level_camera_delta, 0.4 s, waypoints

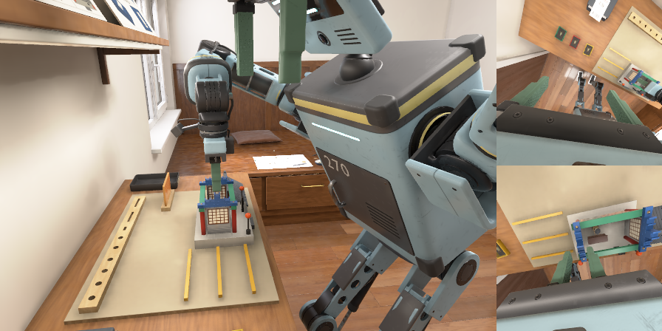R -83 302 722, 0 100 0, -14 0 99, 29. L 18 18 377, 0 100 0, -37 0 93, 110. Base. Camera 478, -1 34 94, 100 2 0

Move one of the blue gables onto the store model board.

R500510504500503500500 L500500499 B500500500
